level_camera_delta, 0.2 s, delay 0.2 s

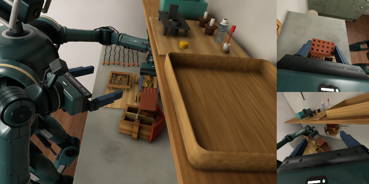R -57 317 456, 71 13 69, 69 7 -72, 110. L 113 571 789, -6 67 -74, -100 1 9, 72. Base. Camera 822, 6 60 80, 99 -11 0

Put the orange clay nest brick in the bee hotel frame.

R499500500 L495533469501512500490 B500500500
